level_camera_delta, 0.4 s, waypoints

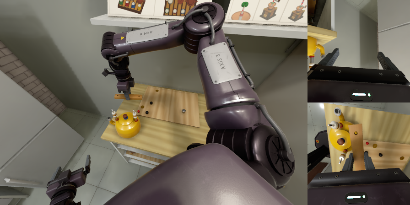R -145 414 423, 0 100 0, 5 0 100, 28. L -380 563 109, -43 47 77, -89 -9 -44, 110. Base. Head -35 48. Camera 648, 0 74 67, 100 0 0

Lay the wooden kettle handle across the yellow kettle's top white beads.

R486506460500500500474 L500500500 B500500500 E501500
